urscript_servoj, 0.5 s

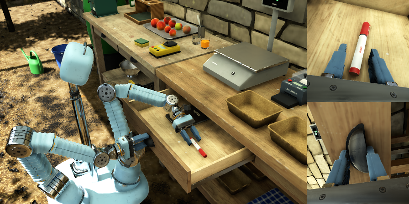R joints -25 10 38 138 140 37 108, 198 228 48, -1 100 0, 0 0 -100, 33. L joints 44 -42 -14 132 49 48 90, 289 432 20, 90 2 -44, 2 -100 0, 42. Torso joints 154. Camera 1156 -188 906, -76 37 -53, 47 88 -6
servoj([-0.4446, 0.1667, 0.6694, 2.4051, 2.4474, 0.6519, 1.8792]) # right
rq_move(164) # right
servoj([0.7597, -0.7318, -0.2471, 2.3066, 0.8466, 0.8361, 1.5691]) # left
rq_move(140) # left
set_torso([0.154])

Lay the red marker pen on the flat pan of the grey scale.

servoj([-0.4510, 0.1744, 0.6691, 2.3961, 2.4604, 0.6505, 1.8672]) # right
rq_move(254) # right
servoj([0.7624, -0.7329, -0.2437, 2.3025, 0.8441, 0.8400, 1.5756]) # left
rq_move(222) # left
